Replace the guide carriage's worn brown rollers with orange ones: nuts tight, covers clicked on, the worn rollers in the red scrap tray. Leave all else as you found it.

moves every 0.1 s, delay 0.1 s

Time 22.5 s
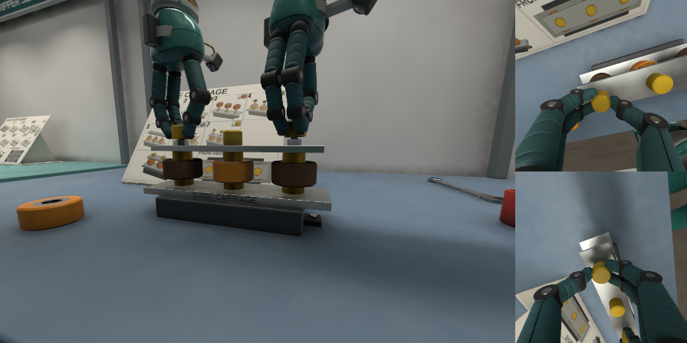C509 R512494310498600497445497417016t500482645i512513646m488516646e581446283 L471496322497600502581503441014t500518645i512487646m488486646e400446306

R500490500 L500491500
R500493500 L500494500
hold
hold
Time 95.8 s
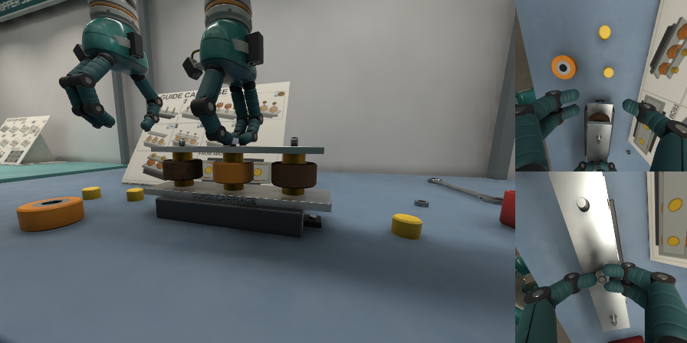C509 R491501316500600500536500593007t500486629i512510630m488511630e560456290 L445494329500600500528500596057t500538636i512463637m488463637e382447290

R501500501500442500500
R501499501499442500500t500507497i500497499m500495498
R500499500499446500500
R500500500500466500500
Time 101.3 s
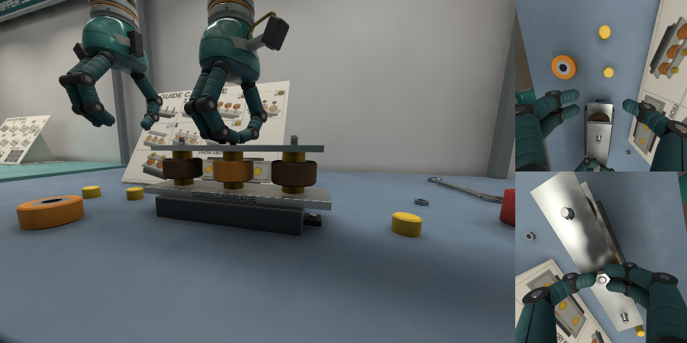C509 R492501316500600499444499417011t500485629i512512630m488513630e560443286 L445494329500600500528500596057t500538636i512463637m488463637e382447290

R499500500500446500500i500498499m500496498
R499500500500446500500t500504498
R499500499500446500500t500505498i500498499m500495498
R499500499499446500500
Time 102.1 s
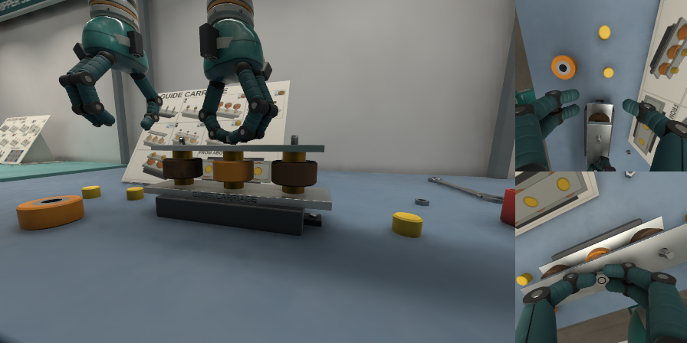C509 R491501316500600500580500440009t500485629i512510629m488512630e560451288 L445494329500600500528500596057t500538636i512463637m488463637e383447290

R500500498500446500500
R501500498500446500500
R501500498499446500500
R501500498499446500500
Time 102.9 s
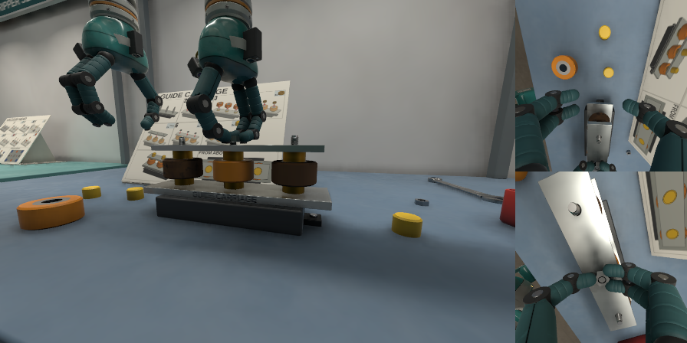C509 R491501316500600500547500588009t500485629i512510629m488512630e560456290 L445494329500600500528500596057t500538636i512463637m488463637e383447290

R502500500500447500500
R502500500500447500500
R502500500500450500500
R501500501500456500500t500504498i500497498
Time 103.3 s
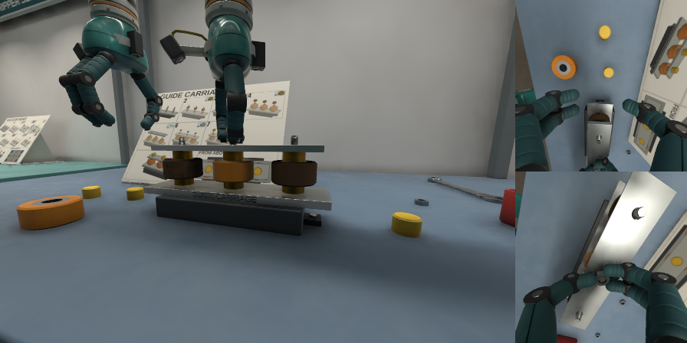C509 R491501316500600500478500598009t500486629i512510629m488513631e560458290 L445494329500600500528500596057t500538636i512463637m488463637e383447290

R501498501500470500500
R501497501500484500500
R501497501500493500500
Rt500503499i500498499m500496498
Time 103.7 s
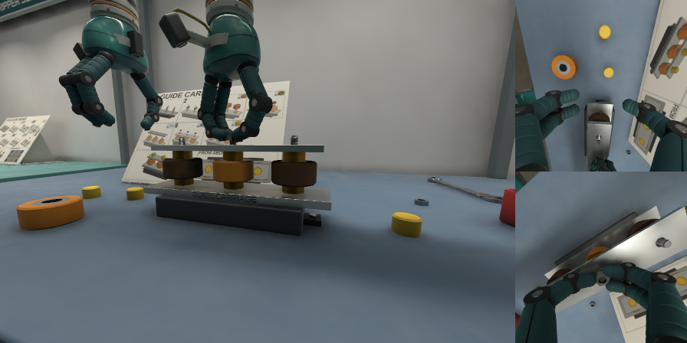C509 R491500316500600500430500571009t500486629i512510629m488513631e560458290 L445494329500600500528500596057t500538636i512463637m488463637e383447290

Ri500499500m500497499
Rt500502499
hold
R500497500m500496498
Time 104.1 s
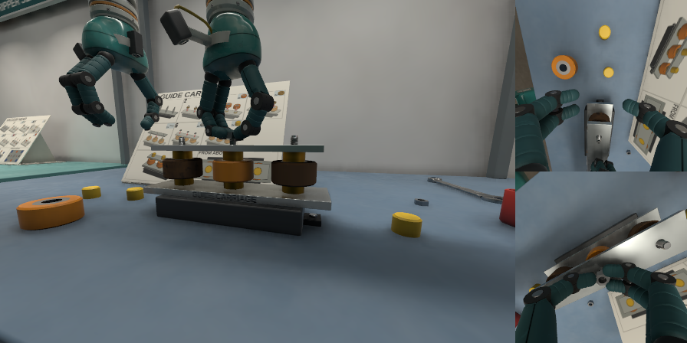C509 R491500316500600500427500569009t500486629i512510629m488513631e560458290 L445494329500600500528500596057t500538636i512463637m488463637e383447290

R500493500e499493499
R500491500e500489498
R501491500500501500500e500485498
R504490501500504499500e502484496
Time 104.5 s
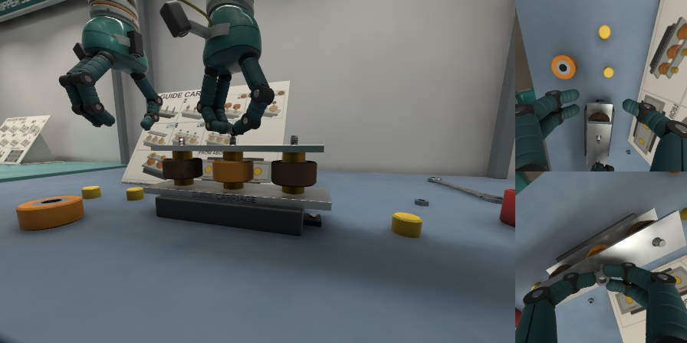C509 R491498316500600500428500569009t500485629i512510629m488513631e560455290 L445494329500600500528500596057t500538636i512463637m488463637e382447290

R510489503500508499500e506487497 Le500498499
R525494507500511499500
R540501511501513499500
R549508513501512499500
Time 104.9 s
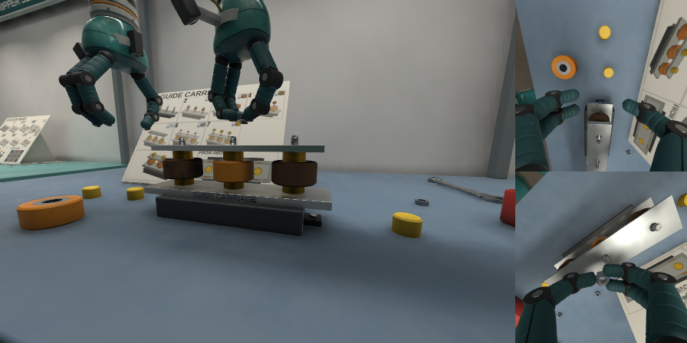C509 R497493317501600500435500576009t500485629i512510629m488513631e564450288 L445494329500600500528500596057t500538636i512463637m488463637e383446290

R549511513500510499500
R549514513500510499500
R549514513500511498500
R549514513500512498500
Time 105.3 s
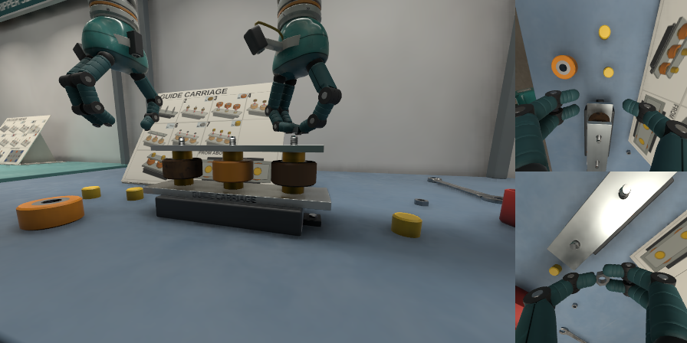C509 R518498323503600501449500586009t500485629i512510629m488513631e580454285 L445494329500600500528500596057t500538636i512463637m488463637e382446290

R548515513501512498500
R547517513501512498500
R546520513500512498500
R543525512500512498500
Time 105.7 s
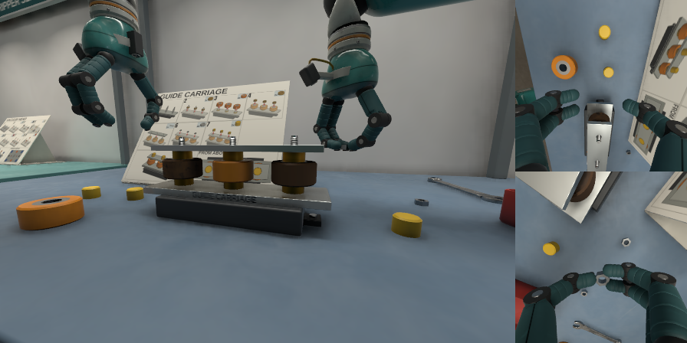C509 R540505329505600501466501594009t500485629i512510629m488513631e593458281 L445494329500600500528500596057t500538636i512463637m488463637e382446290

R538531510500513498500
R526535507500513498500
R515535504501512499500e506514498
R507528502501508499500e503510499
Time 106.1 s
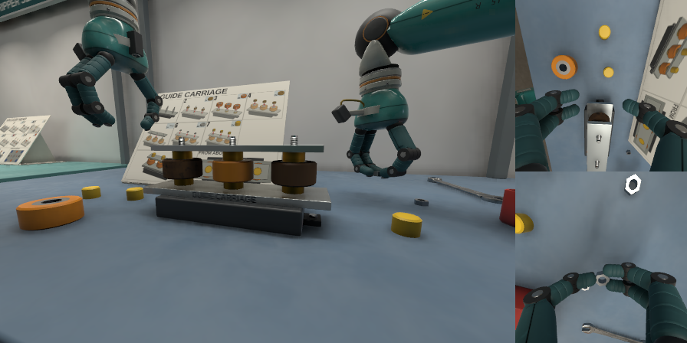C509 R556518333508600499485502599009t500485629i512510629m488513631e600465278 L445494329500600500528500596057t500538636i512463637m488463637e382446290

R502518501500504499500
R499509500
hold
R500500500
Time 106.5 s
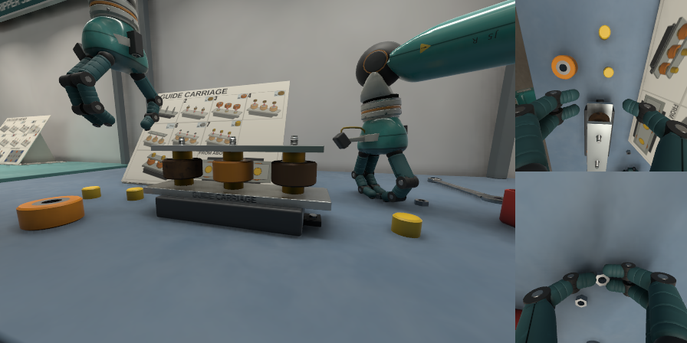C509 R558526334509600499493502600009t500485629i512510629m488513631e601468278 L445494329500600500528500596057t500538636i512463637m488463637e383446290

hold
Rt500502500i500499499m500497499 L501500500
Rt500501500m500499500 L508500498
Rt500499500i500501500m500501500 L518501495
Rt500498500i500502500m500502500 L529501492
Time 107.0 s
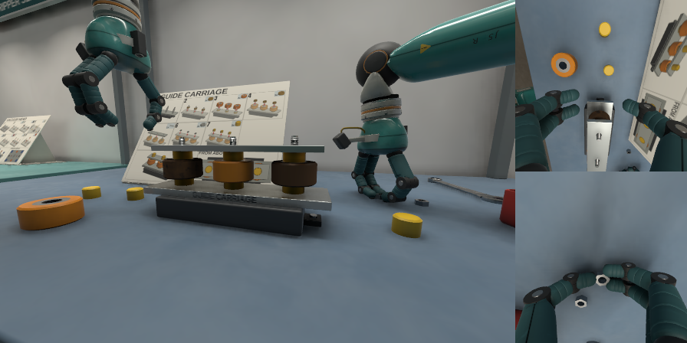C509 R558526334509600499493502600010t500485630i512510629m488514631e601468278 L448494328500600500528500596057t500538636i512463637m488463637e383446291

R500499500t500496500i500504500m500504500 L538501489
R500494500t500495500i500505500m500505500 L544502488
R500490500501502501500t500488500i500514501m500512499 L545502487e531492524
R501490499501514501500t500486500i500517501m500515499 L546502486
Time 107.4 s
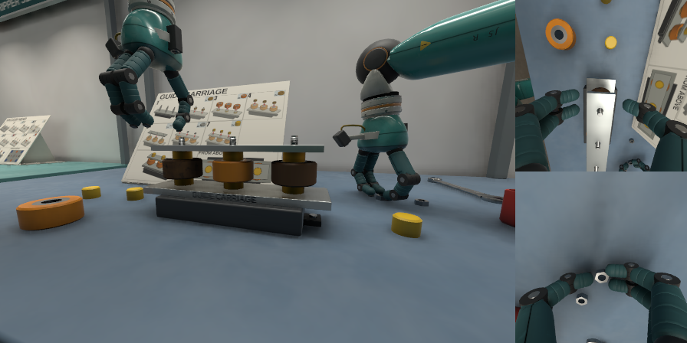C509 R558525334509600499493502600018t500481630i512514629m488518631e601468277 L465495323500600500528500596057t500538636i512463637m488463637e392445299

R502492497501527501500m500512499 L546503487
R505493494501536500500m500507500 L544505488
R508491491501540500500 L539506489
R511489486501541501500i500502500 L529507492
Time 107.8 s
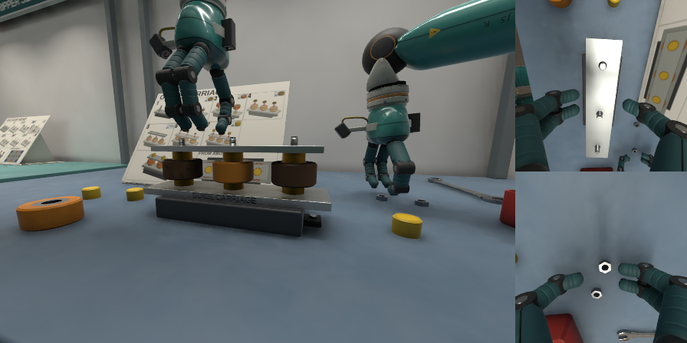C509 R559521332507600497535500594045t500468630i512530630m488530631e602466276 L484496318500600500528500596057t500538636i512463637m488463637e408443310

R513487482501541501500 L518507495
R517486477501541500500 L508505497e507498502
R519485474501541500500 L502502499
R520485473501542500500e523488475
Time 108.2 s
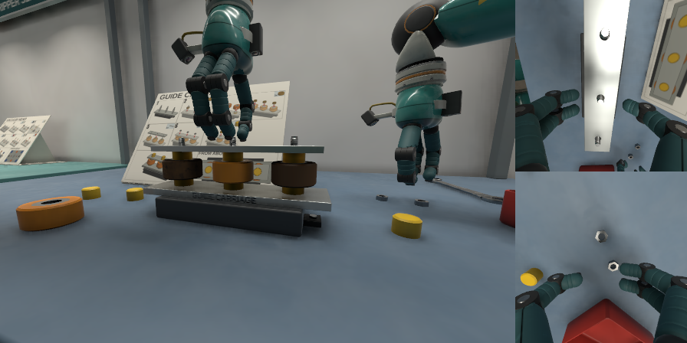C509 R566516323504600496583499556046t500468630i512531630m488531631e610463270 L491499316500600500528500596057t500538636i512463637m488463637e416443313

R520486474501542499500e522487473
R518488476501542499500e518489476
R515489479501541499500e514490478
R515490480500541499500e513490478
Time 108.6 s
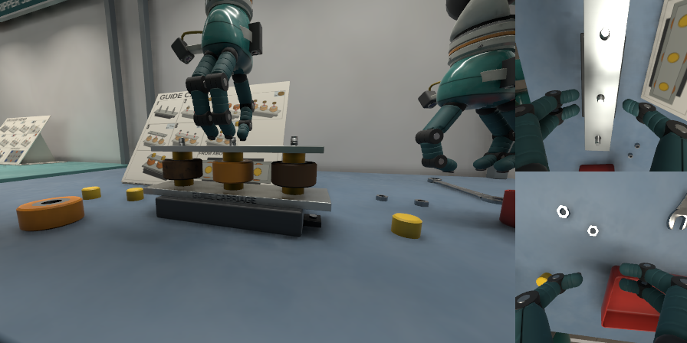C509 R574510312502600496600498495046t500468630i512531630m488531631e620458258 L491499316500600500528500596057t500538636i512463637m488463637e416442313

R515489481500541499500
R515489480500542499500
R515490480500542499500
R515490480500541498500
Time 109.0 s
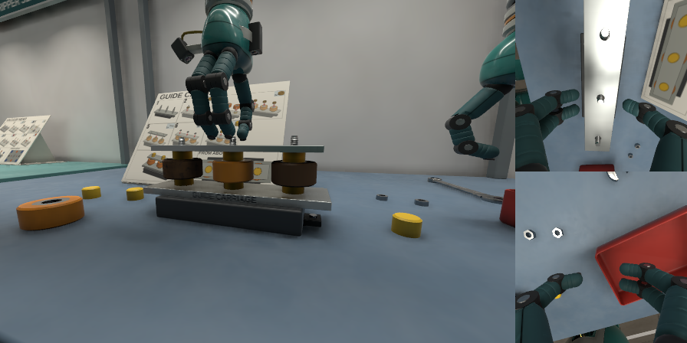C509 R580505303500600496578497438046t500468630i512531630m488531631e625454248 L491499316500600500528500596057t500538636i512463637m488463637e416442313

R514490480500541498500
R515490481500541499500
R515490481499541499500
R514490481499540499500e505491477
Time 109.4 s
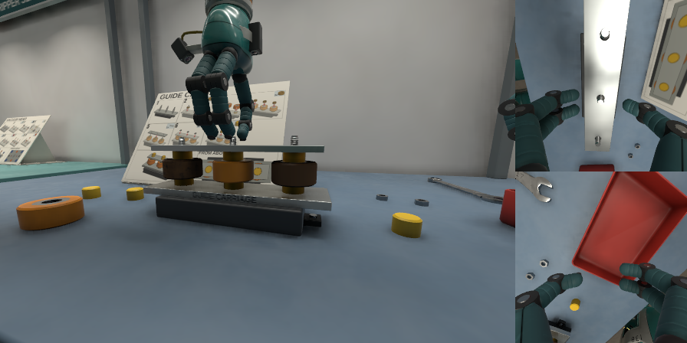C509 R587500295500600496527497404046t500468630i512531630m488531631e629451238 L491499316500600500528500596057t500538636i512463637m488463637e416442313

R513491482499537499500
R510493486499528499500
R507495491499519499500
R504497496499510500500
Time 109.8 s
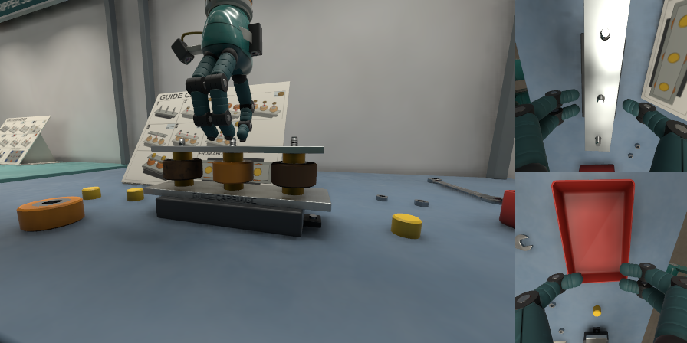C509 R591498288499600496482495402046t500468630i512531630m488531631e632449228 L491499316500600500528500596057t500538636i512463637m488463637e416443313

hold
hold
R500500500500500500500
L500501500t500498497i500503496m500503496
L500504500t500498499i500501500m500502500
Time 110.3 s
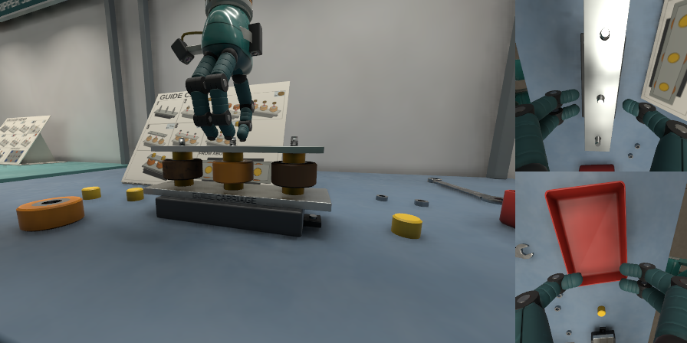C509 R592497287498600495473495404046t500468630i512531630m488531631e632449227 L491499316500600500528500596057t500538636i512463637m488463637e416442313

L500509501t500495499i500503500m500504500
L500511501t500499499i500499500m500501500
L500511500t500499500i500502498m500502498
L500510500t500497500i500504498m500503498
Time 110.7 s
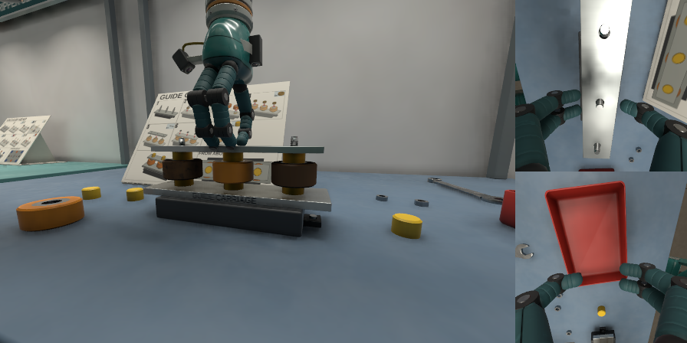C509 R592497287498600495473495404046t500468630i512531630m488531631e632449227 L491503316500600500528500596051t500534634i512465636m488466636e416444314

L500509500t500496500i500505499m500504499
Lt500496499i500504499m500504499
L500502501t500503498i500498499m500498499
Lt500504498
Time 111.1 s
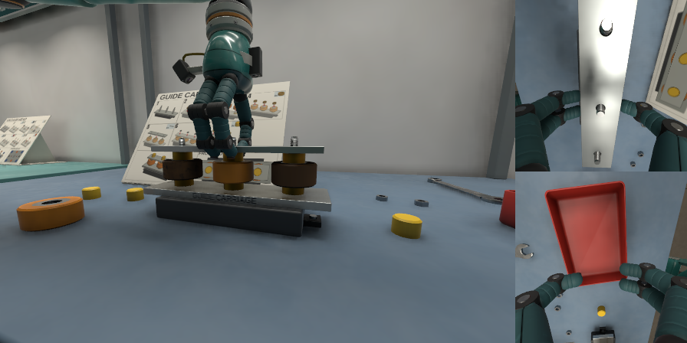C509 R592497287498600495473495404046t500468630i512531630m488531631e632449227 L491505316500600500528500596047t500532634i512468635m488468634e416445314

Lt500505498i500497499
L500500500t500502499
Li500500499
Lt500494497i500506497m500506497
hold
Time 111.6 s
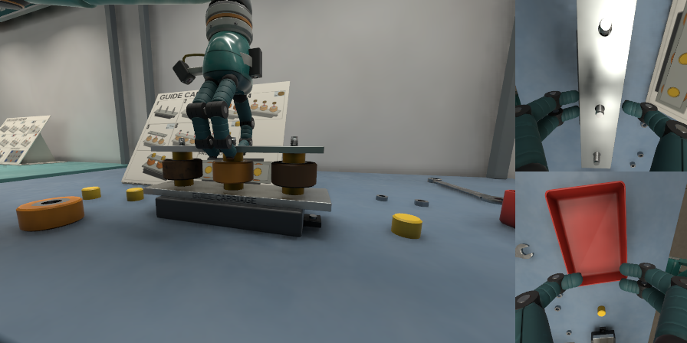C509 R592497287498600495473495404046t500468630i512531630m488531631e632449227 L491506316500600500528500596054t500536632i512465633m488465633e416446314

Lt500495498
Lt500501501i500499500m500499500
Lt500496500i500504499m500504499
Lt500489498i500510497m500510497
Lt500484495i500514495m500514495
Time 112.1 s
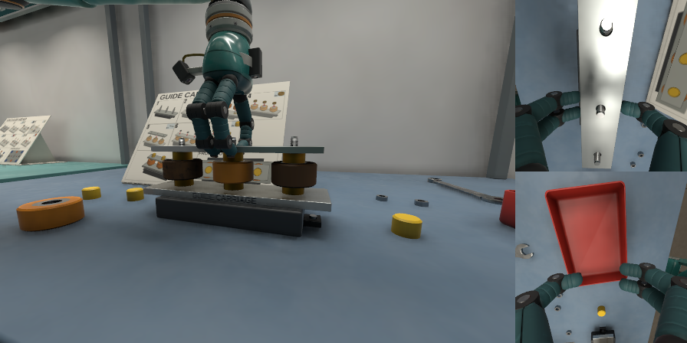C509 R592497287498600495473495404046t500468630i512531630m488531631e632449227 L491506316500600500528500596047t500532631i512468632m488468632e416446314

hold
Lt500485492i500516494m500516494
Lt500485492
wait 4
L500498501
hold
hold
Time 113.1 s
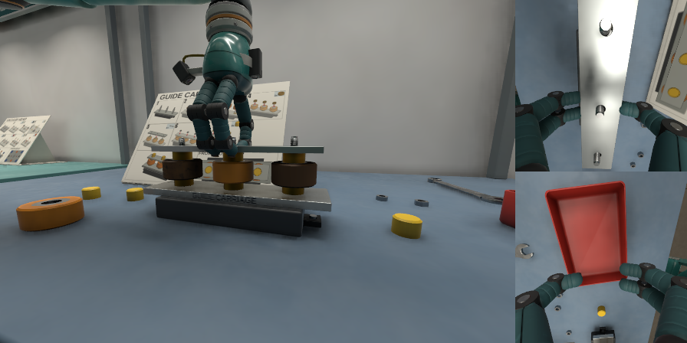C509 R592497287498600495473495404046t500468630i512531630m488531631e632449227 L491506316500600500528500596044t500530630i512469631m488469631e416446314

L500493500
L500488500
L501485500
L501482500
L500482500
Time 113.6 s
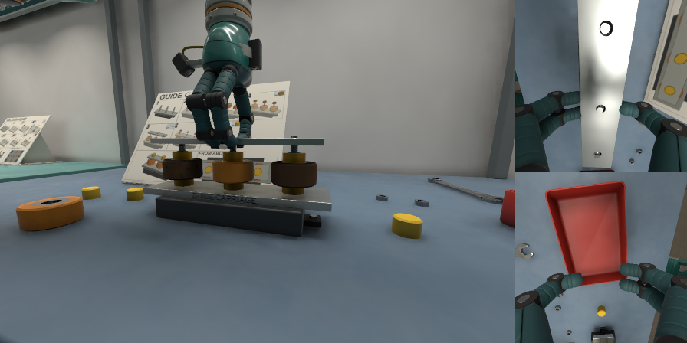C509 R592497287498600495473495404046t500468630i512531630m488531631e632449226 L491503316500600500528500596044t500530630i512469631m488469631e416444314

L500484500
L500485500
L501485500
L507488501
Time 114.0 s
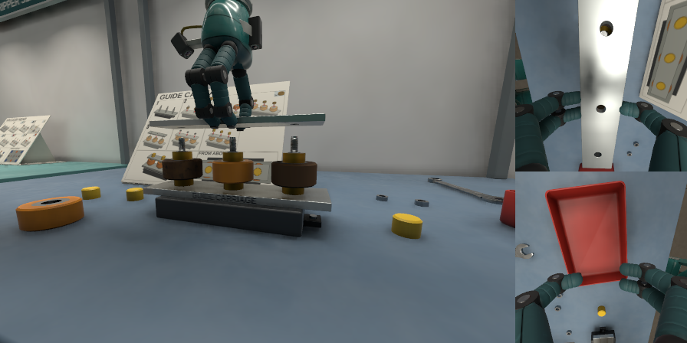C509 R592497287498600495473495404046t500468630i512531630m488531631e632449226 L491496316500600500528500596044t500531630i512470631m488470631e416442313

L514492503
L521495506
L527498508e527496506
L531500509e530497506
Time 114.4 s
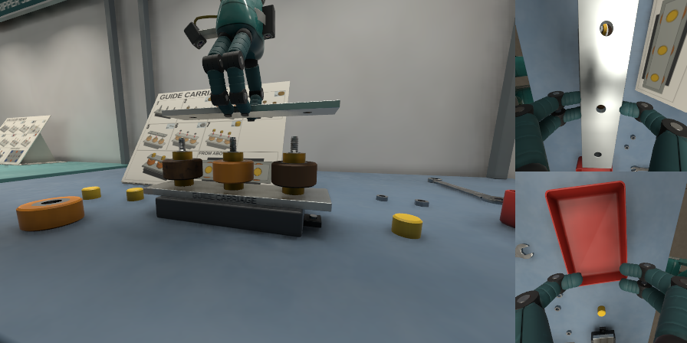C509 R592497287498600495473495404046t500468630i512531630m488531631e632449227 L497493318500600500528500596044t500531630i512470631m488470631e422441314

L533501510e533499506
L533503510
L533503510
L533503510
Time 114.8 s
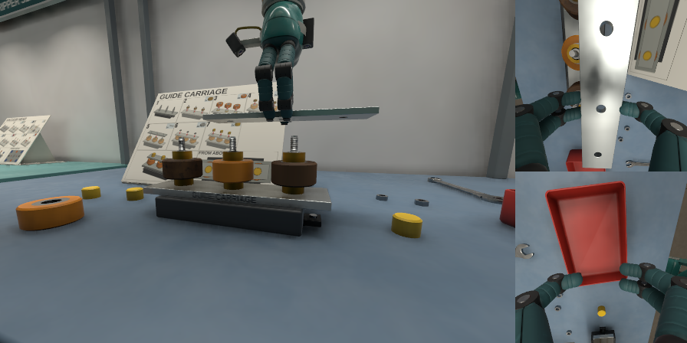C509 R592496287498600495473495404046t500468630i512531630m488531631e632449227 L509494322500600500528500596044t500531630i512470631m488470631e436440317

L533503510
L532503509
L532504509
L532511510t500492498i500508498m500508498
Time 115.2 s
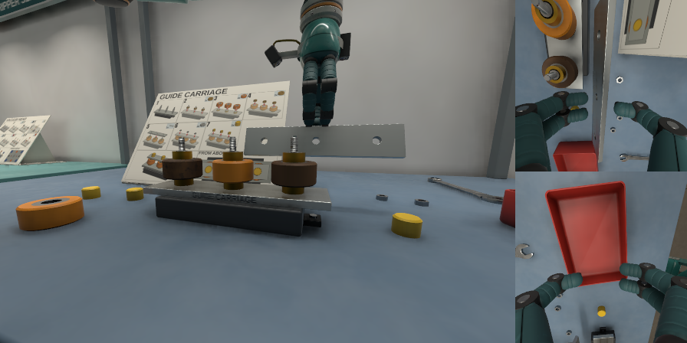C509 R592496287498600495473495404046t500468630i512531630m488531631e632449227 L525496327500600500528500596023t500520625i512480627m488480627e451442318

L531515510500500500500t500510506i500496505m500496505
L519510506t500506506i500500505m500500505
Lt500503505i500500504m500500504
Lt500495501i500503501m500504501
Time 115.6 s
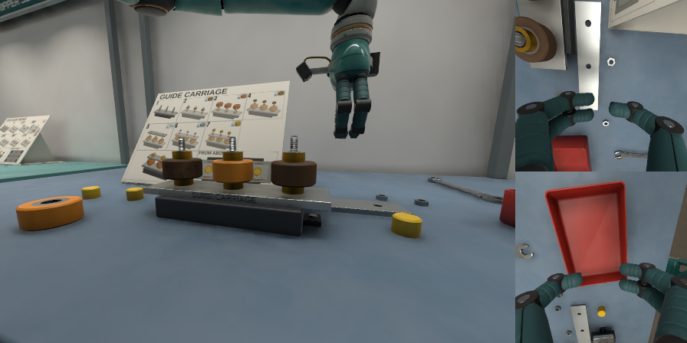C509 R592497287498600495473495404046t500468630i512531630m488531631e632449227 L537501330499600499528501596021t500521628i512483629m488482629e464446317

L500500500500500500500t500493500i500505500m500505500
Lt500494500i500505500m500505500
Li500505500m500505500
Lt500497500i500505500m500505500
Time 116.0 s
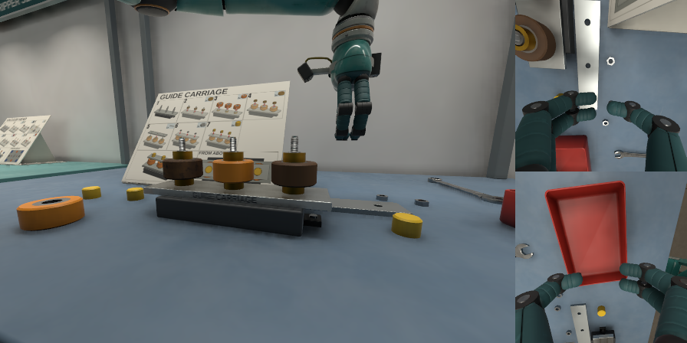C509 R592497287498600495473495404046t500468630i512531630m488531631e632449227 L537501330499600499528501596011t500515629i512487630m488487630e464446317

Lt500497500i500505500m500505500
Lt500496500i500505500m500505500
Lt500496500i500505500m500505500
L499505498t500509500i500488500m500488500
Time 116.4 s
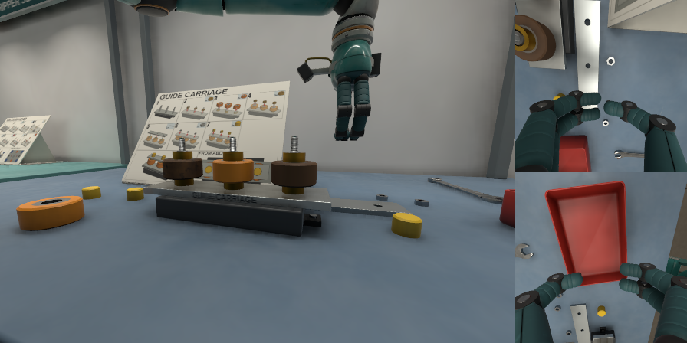C509 R592496287498600495473495404046t500468630i512531630m488531631e632449227 L537501330499600499528501596003t500512629i512492630m488492631e464446317

L499513495t500518501i500480500m500484500
L499521493t500524503i500478505m500473505
L499526491t500519506i500477507m500477507
L498529490500499500500
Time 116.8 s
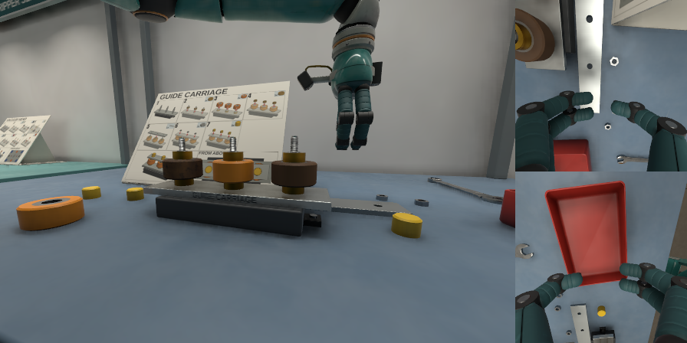C509 R592496287498600495473495404046t500468630i512531630m488531631e632449227 L537506328500600500528501596029t500525631i512478631m488480632e463448318

L498529490t500506503
L499527491
L499523491500500499500
L499516494
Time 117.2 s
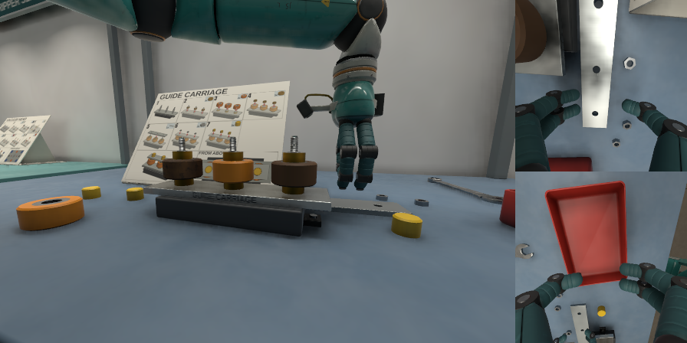C509 R592496287498600495473495404046t500468630i512531630m488531631e632449227 L536518324500600500527501596056t500537635i512464637m488464638e462454319

hold
L500501499t500501501
hold
L500500500
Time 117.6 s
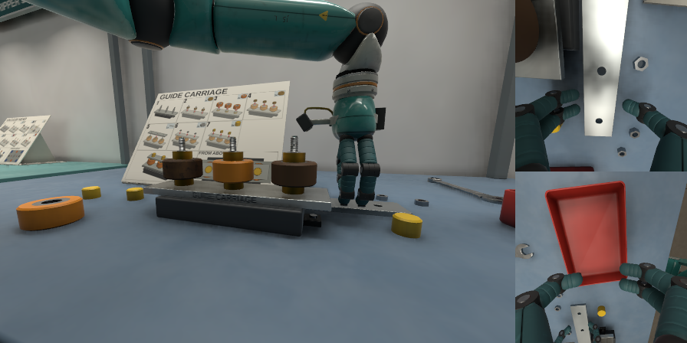C509 R592496287498600495473495404046t500468630i512531630m488531631e632449227 L536522322500600500527500596057t500538636i512463637m488464638e461456320

hold
hold
L500501501
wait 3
L500501499t500496495i500503495m500503495
L501503499t500495498i500503499m500503499
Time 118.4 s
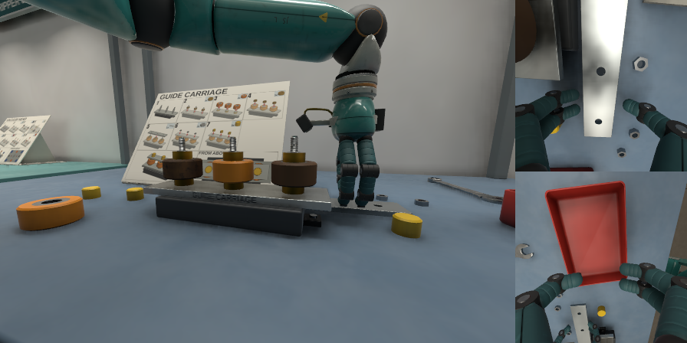C509 R592496287498600495473495404046t500468630i512531630m488531631e632449227 L536523323500600500527500596057t500538637i512463637m488464638e461456320

L501505499t500499498i500503496m500502496
L501506499501499500500t500498500i500501500m500501500
L501506500t500494499i500506498m500505498
L500505500500500500500t500499498i500500499m500500499
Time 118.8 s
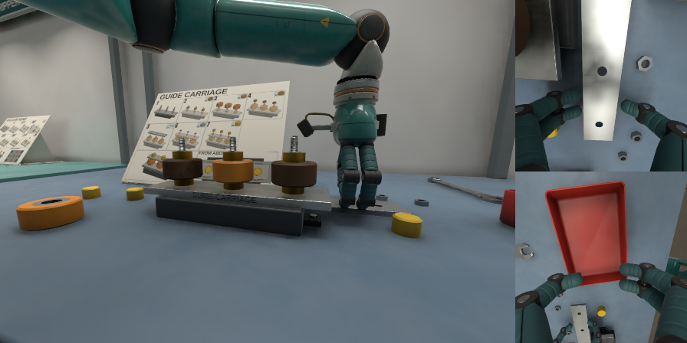C509 R592496287498600495473495404046t500468630i512531630m488531631e632449227 L536525322500600500526499596051t500535634i512467634m488467634e462457320

L500505500t500498500i500502499m500502499
L500506500t500504499i500498499m500498499
L500506501t500502499i500498499m500498499
L500507501
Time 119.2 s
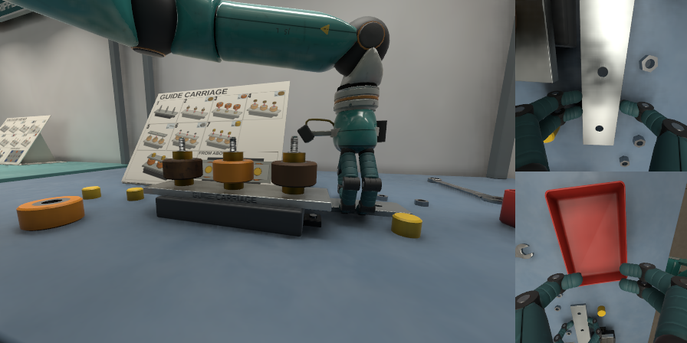C509 R592496287498600495473495404046t500468630i512531630m488531631e632449227 L537527322500600500526500596048t500533632i512468633m488468633e462458320

L500500500
Lt500501500i500499501
hold
hold
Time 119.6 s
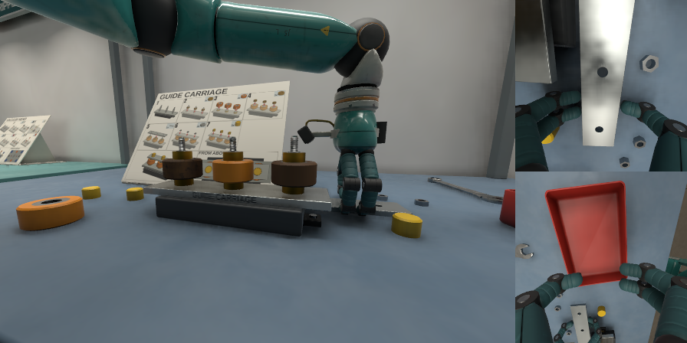C509 R592496287498600495473495404046t500468630i512531630m488531631e632449227 L537527322500600500526500596051t500535631i512466632m488467632e462458320

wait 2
L500500501t500496498i500504498m500504498
Lt500495498i500506498m500505498
Lm500501499
Lt500502501i500499500
Lt500498500i500502499m500503499
L500502500t500494498i500506498m500507498
Lt500489497i500509497m500509497
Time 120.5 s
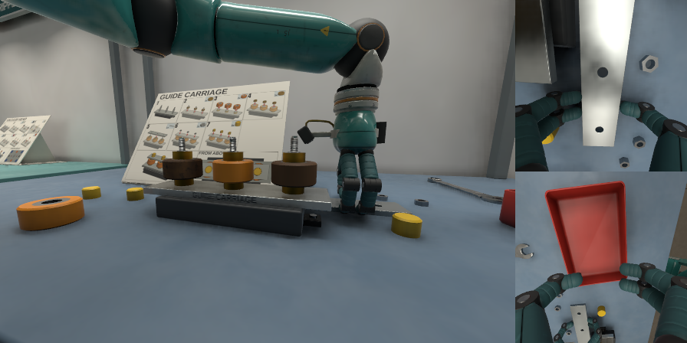C509 R592496287498600495473495404046t500468630i512531630m488531631e632449227 L537527322500600500526500596048t500533630i512468631m488468631e462458320

L500503500
Lt500489496i500511497m500511497
hold
hold
L500502501
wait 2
L501500500
L503499500
